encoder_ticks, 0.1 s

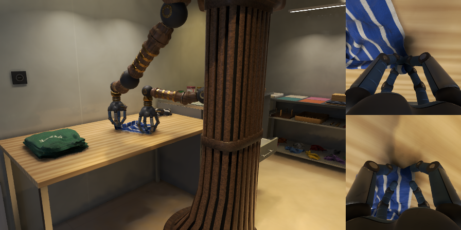R joints -66 14 46 87 -10 -96 -52, 556 21 823, 0 0 -100, 31 95 0, 58, tips 0 -39 179, 38 0 179, 0 39 179, -39 0 179. L joints 12 41 -48 53 29 -84 -20, 781 131 845, 0 0 -100, -72 70 0, 2, tips 0 11 175, 9 2 173, 2 -10 174, -10 3 174. Torso joints 550. Base. Camera -752 1102 1319, 68 -70 -22, -71 -70 0
1295,2210,2573,3034,1931,952,1451,58,0,-39,179,38,0,179,0,39,179,-39,0,179,2186,2518,1504,2646,2381,1097,1818,2,0,11,175,9,2,173,2,-10,174,-10,3,174,550,0,0,2048

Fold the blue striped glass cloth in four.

1294,2207,2571,3032,1931,960,1454,58,0,-38,179,39,0,179,0,39,179,-38,0,179,2186,2518,1504,2645,2381,1096,1818,0,0,-10,158,-22,0,147,0,24,146,23,0,146,550,0,0,2048
